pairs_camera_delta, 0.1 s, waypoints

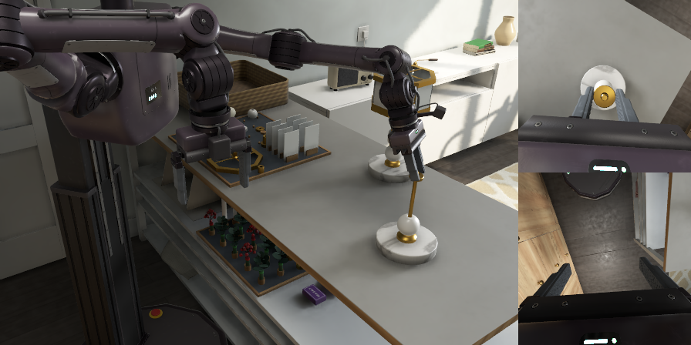R -81 28 936, 1 88 48, 88 -23 41, 110. L 394 0 1297, 32 91 28, -54 42 -73, 35. Base. Camera 1594, -1 -88 -48

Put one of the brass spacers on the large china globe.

R: position x=+1 y=+1 z=+0 rotation rx=+0.0 ry=+0.0 rz=+0.1 | L: position x=+1 y=+61 z=+34 rotation rx=-0.1 ry=-0.3 rz=-0.3 grip=-33 | base forward=+0 left=+0 turn_left=+0.0
